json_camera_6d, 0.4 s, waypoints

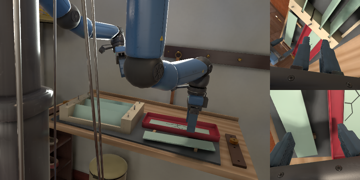R 215 132 786, -10 96 26, 21 -24 95, 83. L -52 -79 970, 19 94 -28, -9 30 95, 22. Base. Camera 390, 9 -96 -26
{"right": {"position": [0.215, 0.132, 0.786], "rotation": [-0.972, -0.146, 0.182, 0.213, -0.237, 0.948], "gripper": 0.083}, "left": {"position": [-0.052, -0.079, 0.970], "rotation": [-0.977, 0.160, -0.141, -0.089, 0.298, 0.951], "gripper": 0.022}, "base": [0.000, 0.000, 0.000]}

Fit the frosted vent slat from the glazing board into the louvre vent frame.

{"right": {"position": [0.205, 0.139, 0.746], "rotation": [-0.978, -0.133, 0.159, 0.187, -0.237, 0.953], "gripper": 0.083}, "left": {"position": [-0.053, -0.079, 0.970], "rotation": [-0.977, 0.159, -0.143, -0.090, 0.297, 0.951], "gripper": 0.022}, "base": [0.000, 0.000, 0.000]}
